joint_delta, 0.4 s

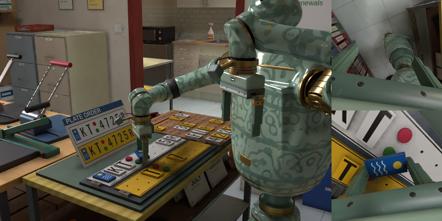R joints 51 56 -54 112 -152 117 12, 418 -291 77, 0 1 -100, -7 -100 -1, 75. L joints 138 59 -107 119 160 -121 100, 365 266 357, 0 0 -100, 0 -100 0, 110. Torso joints 373. Base. Camera 840 952 629, -37 -89 -28, -92 39 -1

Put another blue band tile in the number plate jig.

R677329315357551448378490 L500501500500500500499500 B500500500
